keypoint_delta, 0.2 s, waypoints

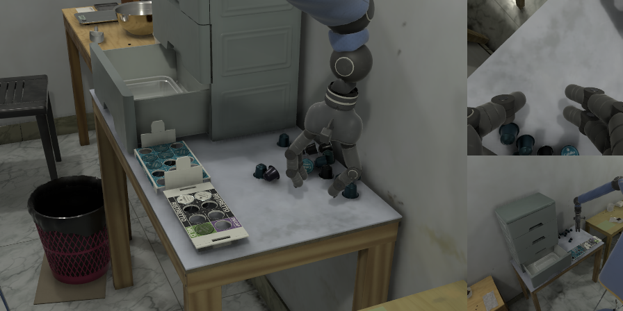R 170 644 1120, -17 98 5, -90 -18 41, 49, tips 0 -37 177, 15 35 178, -15 35 178. Base. Camera 695, 0 46 89, 100 0 0

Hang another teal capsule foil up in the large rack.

R533501521532497517516507503t500500500i500500500m500501501 B500500500
